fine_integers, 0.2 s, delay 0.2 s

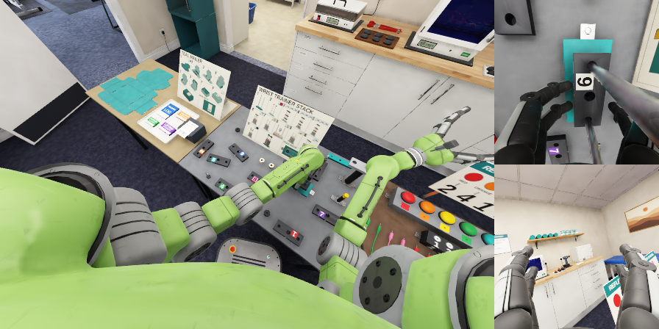R 530 -571 442, 40 -84 37, -84 -50 -21, 126, tips 18 -74 147, 18 74 147, -18 74 147, -18 -74 147. L 480 -161 45, 6 -3 -100, 89 -45 7, 63, tips 19 65 144, 18 -14 145, -18 -13 145, -18 62 146. Base. Camera 98 11 808, 49 10 -86, 19 -98 0
53029,-57147,44155,11310,-9108,19257,12610,1842,-7392,14664,1842,7381,14667,-1842,7380,14667,-1842,-7376,14669,47953,-16124,4465,26225,16154,538,6322,1873,6511,14441,1842,-1412,14531,-1842,-1321,14548,-1842,6163,14626,0,0,0

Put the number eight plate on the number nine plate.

53081,-57172,44124,11316,-9106,19254,12610,1842,-7381,14669,1842,7362,14675,-1842,7362,14675,-1842,-7362,14675,47946,-16062,4203,26238,16159,537,6703,1876,6722,14664,1842,-1543,14640,-1842,-1552,14657,-1842,6462,14659,10,-5,0
